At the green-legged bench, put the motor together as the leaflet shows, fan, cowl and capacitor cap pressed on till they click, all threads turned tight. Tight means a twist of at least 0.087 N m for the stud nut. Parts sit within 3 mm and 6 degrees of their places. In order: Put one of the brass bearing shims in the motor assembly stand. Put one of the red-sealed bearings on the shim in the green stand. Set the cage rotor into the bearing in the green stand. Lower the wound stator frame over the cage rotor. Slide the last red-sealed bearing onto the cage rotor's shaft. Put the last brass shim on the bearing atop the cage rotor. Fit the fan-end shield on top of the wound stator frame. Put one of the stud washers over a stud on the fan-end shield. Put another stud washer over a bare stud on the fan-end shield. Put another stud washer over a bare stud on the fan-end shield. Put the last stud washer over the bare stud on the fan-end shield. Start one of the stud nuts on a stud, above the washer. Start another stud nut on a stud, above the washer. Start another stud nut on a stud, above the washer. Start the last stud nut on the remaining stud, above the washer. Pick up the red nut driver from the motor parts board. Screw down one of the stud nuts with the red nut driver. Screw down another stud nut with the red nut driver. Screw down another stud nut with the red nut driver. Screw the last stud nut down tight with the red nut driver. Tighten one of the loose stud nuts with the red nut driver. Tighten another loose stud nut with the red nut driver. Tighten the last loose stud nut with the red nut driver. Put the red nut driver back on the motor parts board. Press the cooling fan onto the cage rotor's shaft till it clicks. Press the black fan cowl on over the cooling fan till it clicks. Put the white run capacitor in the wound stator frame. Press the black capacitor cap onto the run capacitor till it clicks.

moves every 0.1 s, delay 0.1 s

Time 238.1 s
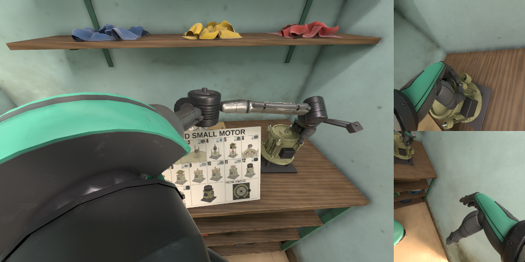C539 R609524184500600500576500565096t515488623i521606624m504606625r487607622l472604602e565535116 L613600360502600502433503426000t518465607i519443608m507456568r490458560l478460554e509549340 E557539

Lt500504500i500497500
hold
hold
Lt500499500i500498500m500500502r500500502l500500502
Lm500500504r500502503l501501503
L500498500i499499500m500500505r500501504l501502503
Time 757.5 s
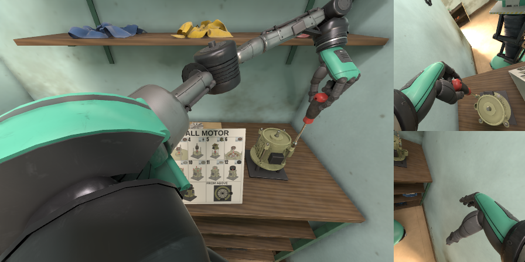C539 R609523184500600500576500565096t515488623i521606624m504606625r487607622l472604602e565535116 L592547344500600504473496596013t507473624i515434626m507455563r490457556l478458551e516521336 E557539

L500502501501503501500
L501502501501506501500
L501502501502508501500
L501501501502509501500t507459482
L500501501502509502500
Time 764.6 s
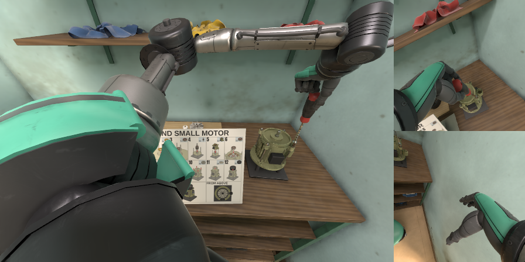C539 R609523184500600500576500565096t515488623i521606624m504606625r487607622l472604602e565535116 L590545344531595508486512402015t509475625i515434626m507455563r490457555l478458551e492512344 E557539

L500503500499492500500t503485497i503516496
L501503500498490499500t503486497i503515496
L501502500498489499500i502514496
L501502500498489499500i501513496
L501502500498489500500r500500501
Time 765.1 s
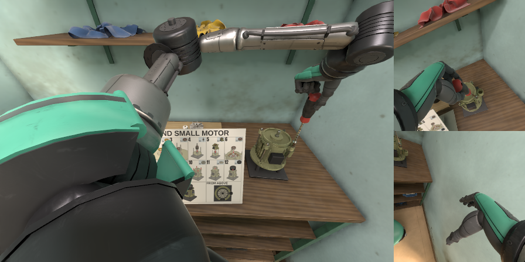C539 R609523184500600500576500565096t515488623i521606624m504606625r487607622l472604602e565535116 L590545344531594509497511401016t508476625i516435626m507455563r490457555l478458551e495512343 E557539

L500501500499491500500t503486498
L500501500499494500500r500501501
hold
Lm500500501l500500501
Li502512497
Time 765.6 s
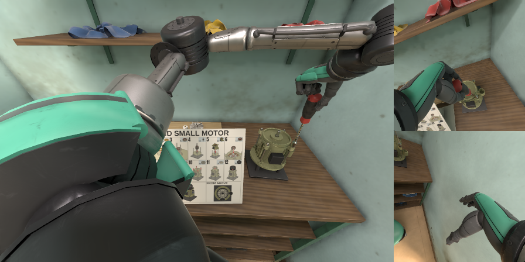C539 R609523184500600500576500565096t515488623i521606624m504606625r487607622l472604602e565535116 L590545344530595512512508401016t508476625i516435626m507455563r490457557l478458551e499511342 E557539

hold
Lt503484496i502514496m500500501r500500501
Lt504476494i503522493l501501501
L501502501t505470490i504528489l501500500
L501502501501505500500i503529489m500500499r500500499
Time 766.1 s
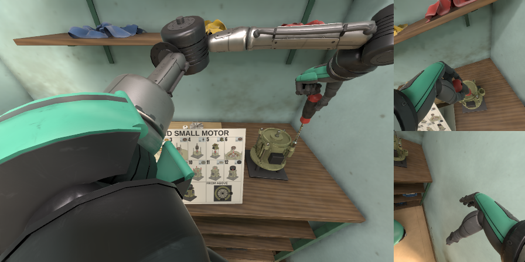C539 R609523184500600500576500565096t515488623i521606624m504606625r487607622l472604602e565535116 L590545344530595511512508401015t508475625i517435626m507455564r490457557l478459552e499511342 E557539

L501502501502511500500
L501502501502515501500i505529489l500500499
L501500502502515501500
L500501501502515501500
L500501500502514501500
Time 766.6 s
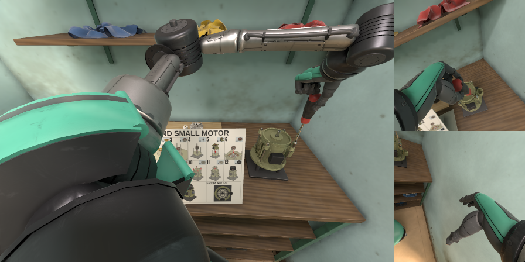C539 R609523184500600500576500565096t515488623i521606624m504606625r487607622l472604602e565535116 L591546344531595509495511401014t507474624i519436627m507455563r490458557l479458551e494513344 E557539

L500502500502511501500
L501502501501508501500
L500500500500498500500
hold
hold
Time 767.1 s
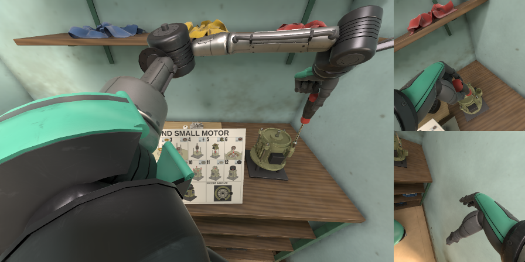C539 R609523184500600500576500565096t515488623i521606624m504606625r487607622l472604602e565535116 L591546344531595507481513403015t510475625i518435627m507455563r490458556l478459551e491514345 E557539

hold
hold
L500500500500502500500t504464487i503534484
L500501501500506501500t506457481i505540478
L500501501501510501500i505541478
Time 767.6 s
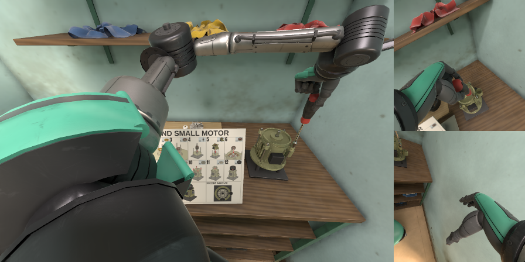C539 R609523184500600500576500565096t515488623i521606624m504606625r487607622l472604602e565535116 L591546344531595507483513402015t509475625i518435627m507455563r490458556l478459551e491514345 E557539

L500502500502512501500t506456481r499499499
L500502500502512501500t506457481
L500502500501509501500i507542477
L500502500500506501500t503457481
L500500500500498500500
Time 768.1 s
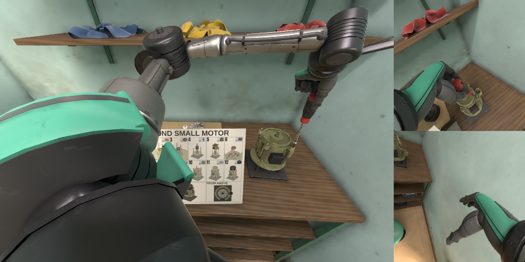C539 R609523184500600500576500565096t515488623i521606624m504606625r487607622l472604602e565535116 L591546344530595505466515407014t512474625i515434626m507455563r489457556l478458551e487515346 E557539

hold
L501500500
Lt501458481i507543477m500500499
L500500500
L500500500499497500500
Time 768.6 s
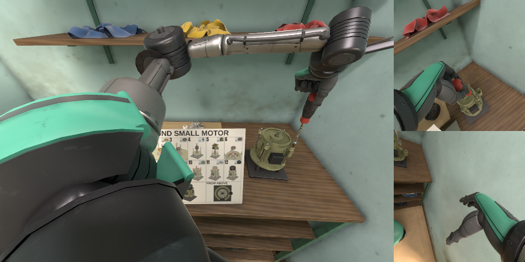C539 R609523184500600500576500565096t515488623i521606624m504606625r487607622l472604602e565535116 L590546344530595506469515406014t510474625i516434626m507455563r489457556l478458551e488515346 E557539

L500500500499492499500
L500500500499489499500
L500500499498488499500
L500499499498491499500
L500498500
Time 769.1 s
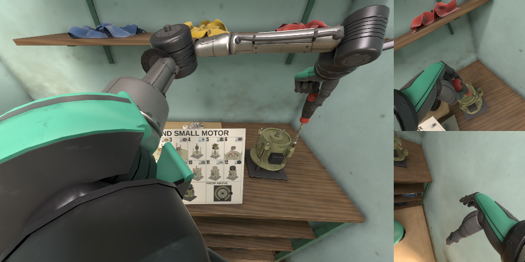C539 R609523184500600500576500565096t515488623i521606624m504606625r487607622l472604602e565535116 L591546344531595508486513402013t506473624i516434626m507455562r489457556l478458551e491515345 E557539

L499496500
L498494500
L498491499501501500500
L498487498
L497482497
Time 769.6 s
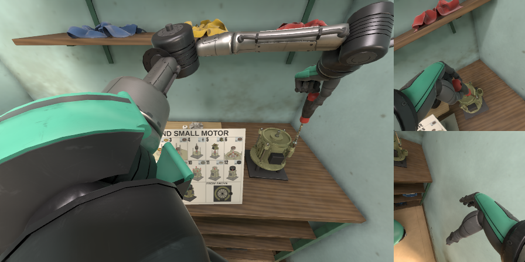C539 R609523184500600500576500565096t515488623i521606624m504606625r487607622l472604602e564535115 L590545344530595508488512402013t505473624i516435626m507455562r489457556l478458551e492514344 E557539

L495477497t514458482i507542478
L494478496e498489497
L496485497t524459483i505536480
L499489499
Lt524458482m500500501
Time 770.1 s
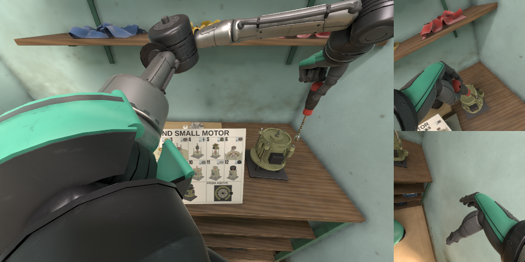C539 R609523184500600500576500565096t515488623i521606624m504606625r487607622l472604602e565535116 L589537343531595508487513402011t498473623i517438626m507455562r489457556l478458551e492511344 E557539

hold
hold
hold
hold
L499499500
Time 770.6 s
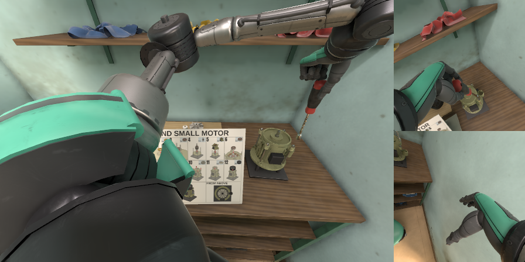C539 R609523184500600500576500565096t515488623i521606624m504606625r487607622l472604602e565535116 L589536343531595508487513402014t506474624i517436626m507455563r489457556l478458551e492510343 E557539

L499499500t512456481
L499499500500499500500
hold
hold
Lt509456481i507540480 B499501500
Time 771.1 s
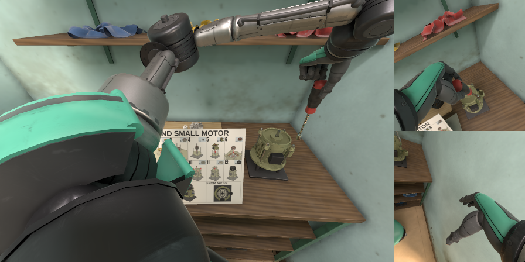C539 R609523184500600500576500565096t515488623i521606624m504606625r487607622l472604602e565535116 L589536343531595508488513402015t510475625i516435626m507455563r489457556l478458551e492510343 E557539

B494504502
B485511505
B476519507
Lt509457481i508541479 B470523508
B470523509
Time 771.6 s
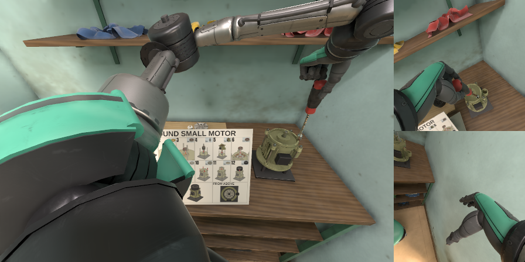C539 R609524184499600500576500565096t515488623i521606624m504606625r487607622l472604602e564535116 L589536343530595509488513402014t509474625i515435626m507455563r489457556l478458551e492510344 E557539

B475519508
L503500499 B484513505
hold
hold
hold
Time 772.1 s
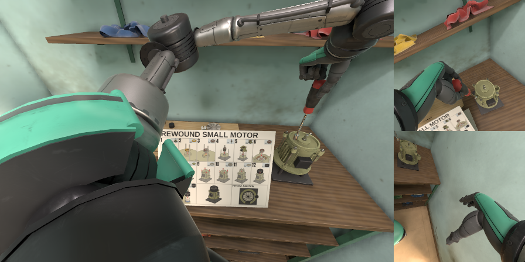C539 R609522184500600500576500565096t515488623i521606624m504606625r487607622l472604602e566535116 L589536343531595508488513402013t505473624i515435626m507455563r489457556l478458551e493510343 E557539

hold
hold
hold
hold
hold
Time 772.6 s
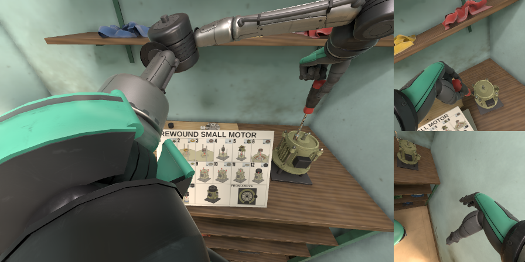C539 R609523184500600500576500565096t515488623i521606624m504606625r487607622l472604602e566535116 L589536343531595508488513402013t505473624i515435626m507455563r489457556l478458551e493510343 E557539

Lt511458482
hold
hold
L493501505
L488504510
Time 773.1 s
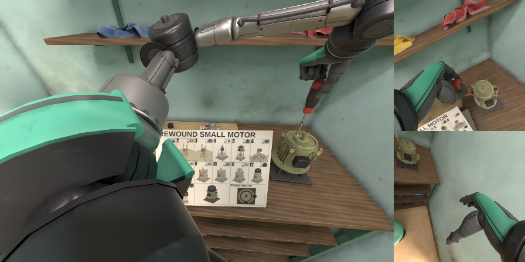C539 R609523184500600500576500565096t515488623i521606624m504606625r487607622l472604602e564535116 L589536343531595509488513402013t502473623i516435626m507455563r489457556l478458551e492510344 E557539

L482508517499500500500
L478511522
L472514528499499500500
L466516532499499500500
L461518533498500500500
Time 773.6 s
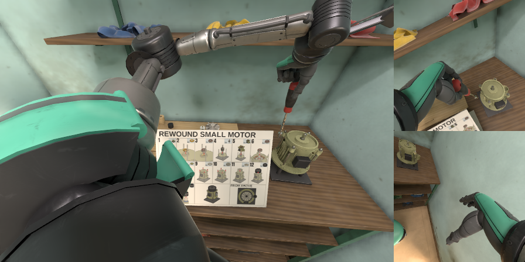C539 R609523184500600500576500565096t515488623i521606624m504606625r487607622l472604602e565535116 L578542354531595508488512401013t502473623i516435626m507455563r489457556l478458551e481515347 E557539

L459519533498500500500t515459482e452518500
L458520531e452517496
L457520529499499500500
L456521527498499500500
L455521526498499500500
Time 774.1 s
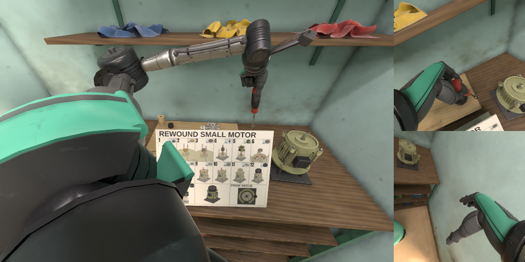C539 R609523184500600500576500565096t515488623i521606624m504606625r487607622l472604602e565535116 L557552370531595505489509401013t502473623i516435626m507455563r489457556l478458551e457525346 E557539

L454521523
L453522521498499500500
L452522518
L452522515498500500500
L451523512498500500500e463518469
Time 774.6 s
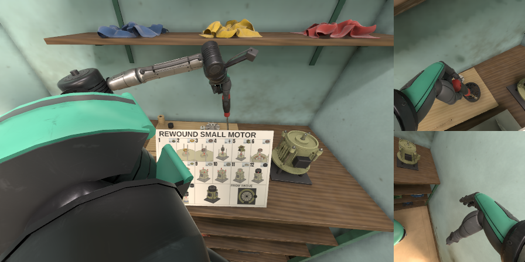C539 R609523184500600500576500565096t515488623i521606624m504606625r487607622l472604602e565535116 L535562380531595503490506401013t502473623i516435626m507455563r489457556l478458551e435535337 E557539

L451523510498499500500t516458482e466519467
L452522507498499500500e470518466
L455520504
L460521501499500500500
L467521500499499500500
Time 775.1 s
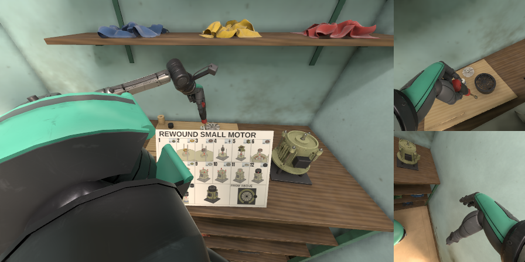C539 R609523184500600500576500565096t515488623i521606624m504606625r487607622l472604602e565535116 L511574385531595500491503400013t503473623i516435626m507455563r489457556l478458551e418544320 E557539

L478521500
L488521500499500500500
L495518500e496503493
L498513500e498504496
L499508500
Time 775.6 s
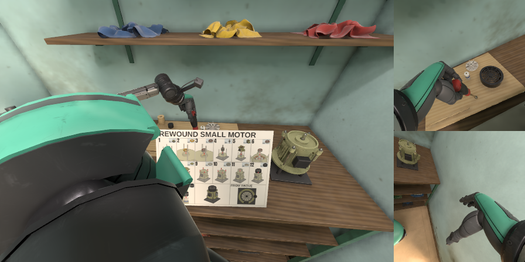C539 R609523184500600500576500565096t515488623i521606624m504606625r487607622l472604602e565535116 L500585385532595499491502400013t503473623i516435626m507455563r489457556l478458551e413546311 E557539

L500504500
L500502500
hold
hold
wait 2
L500501499500496499500
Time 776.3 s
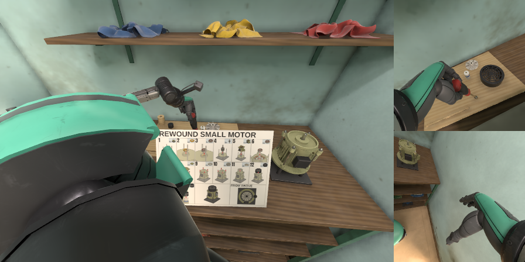C539 R609523184500600500576500565096t515488623i521606624m504606625r487607622l472604602e565535116 L500588385531595499491502400013t503473623i516435626m507455563r489457556l478458551e413546310 E557539

L500502499499492499500t515465487i506535484
L499504499498490500500t513471491i504529489
L499504499498491500500t513475493i504524491
L494504500499494500500t511478495i502521493
L487503501500498501500t509481496i498519494
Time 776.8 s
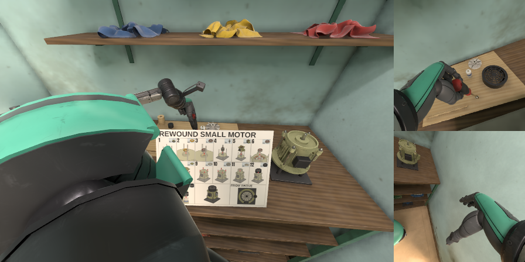C539 R609523184500600500576500565096t515488623i521606624m504606625r487607622l472604602e565535116 L500589384532595501502500400013t506473624i519435626m507455563r489457556l478458551e413546311 E557539

L480503502t508482496i498517494
L477504502500500501500t506482496i500516495e493504484
L475506502500500501500t503483496i501515496
L474509502t501484496
L472512503500500502500i502515496
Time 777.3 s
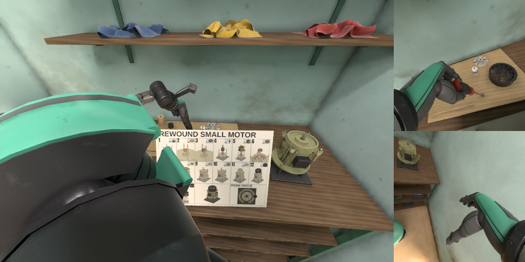C539 R609523184500600500576500565096t515488623i521606624m504606625r487607622l472604602e565535116 L490591385531595502505500400016t511475625i515434626m507455563r489457556l478458551e410547305 E557539

L471514503t501485497
L472516503500500502500e495502484
L474517503i502515496
L484511502500500501500
Lt502485497
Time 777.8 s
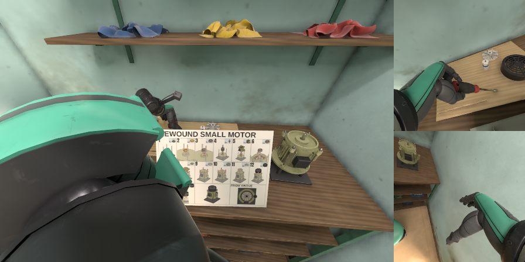C539 R609523184500600500576500565096t515488623i521606624m504606625r487607622l472604602e565535116 L476599387529596502505500400016t510475625i516434626m507455563r489457556l478458551e407548297 E557539

Li501514496
hold
hold
hold
L491509501500500502500
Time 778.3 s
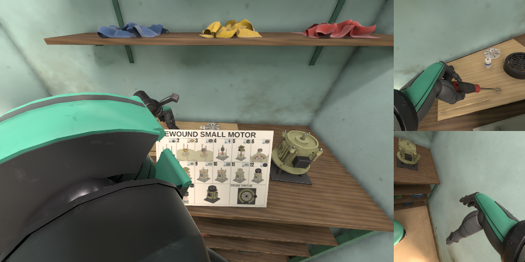C539 R609523184500600500576500565096t515488623i521606624m504606625r487607622l472604602e565535116 L474600387528596502505500400016t509475625i515434626m507455563r489457556l478458551e407548296 E557539

L482519502499500503500
L477525502e497490496
L478525502500500502500e497486498
L480527502e499483504
L483527501500500502500e500489505
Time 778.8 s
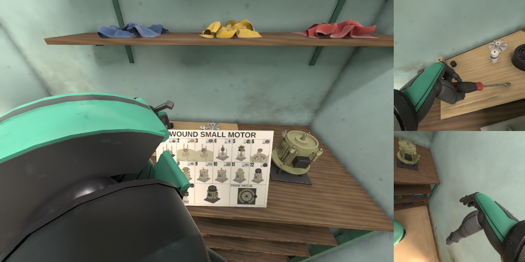C539 R609523184500600500576500565096t515488623i521606624m504606625r487607622l472604602e565535116 L466609387525597501505500400016t509475625i515434626m507455563r489457556l478458551e406544295 E557539

L486527501
L488526501500500501500
L490525501500500501500
L491524501500500502500
L494521501
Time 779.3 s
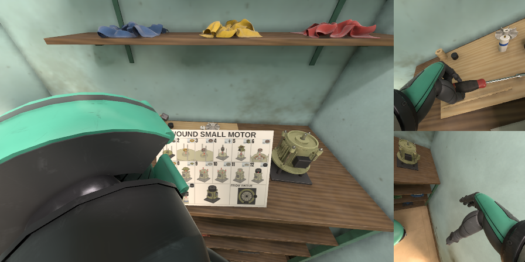C539 R609523184500600500576500565096t515488623i521606624m504606625r487607622l472604602e565535116 L459623388523597501505499400015t509475625i515435626m507455563r489457556l478458551e406543297 E557539

L496518501
L497515500500500501500
L498512500
L498509500
L499506500
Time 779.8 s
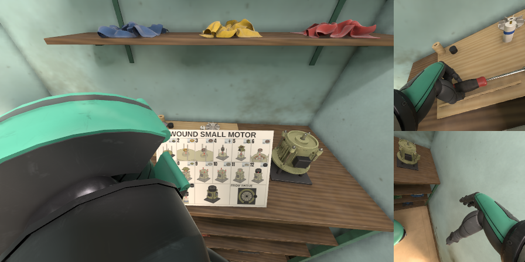C539 R609523184500600500576500565096t515488623i521606624m504606625r487607622l472604602e565535116 L456632388521598501505499400015t509475625i515435626m507455563r489457556l478458551e408546299 E557539

L500503500
hold
hold
hold
Lt502489498i502511498
Lt501496499i501504499
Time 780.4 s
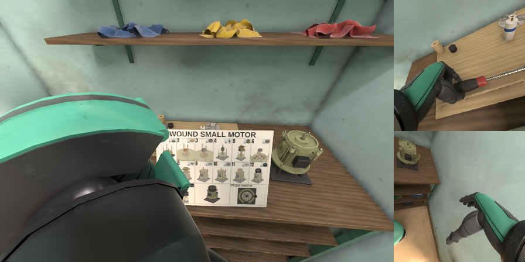C539 R609523184500600500576500565096t515488623i521606624m504606625r487607622l472604602e565535116 L456633388521598501505500400016t509475625i515434626m507455563r489457556l478458551e408546300 E557539

Lt500501500i500499500
Lt500501500
Lt500502500i499498500
Lt500502500i499498500
Lt501505499i500494499m500501502r500501501l500501501
Lt503507499i500491499m500501505r500501502l501502503
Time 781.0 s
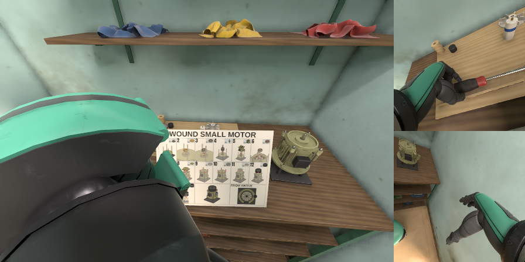C539 R609523184500600500576500565096t515488623i521606624m504606625r487607622l472604602e565535116 L456634388521598501505500400020t509478625i515431626m507455563r489457556l478458551e408547300 E557539

Lt504508499i500490499m500500506r500502506l500502505
Lt504505500m500500506r500501504l500501503
Lt503502500i500497500m500500506r500501507l500500502
Lm500501505l501500502
Lr500501504
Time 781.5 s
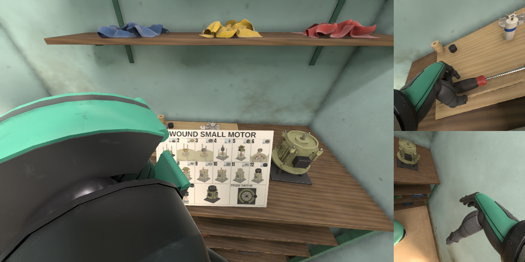C539 R609523184500600500576500565096t515488623i521606624m504606625r487607622l472604602e565535116 L456634388521598501505500400033t513486624i515421625m507456570r490459561l478461555e408547300 E557539

Lt501500500
L500499500r500500501l500500502
L500493500m500500501
L501487501e498495497
L505480506500501501500l501500501e499493501
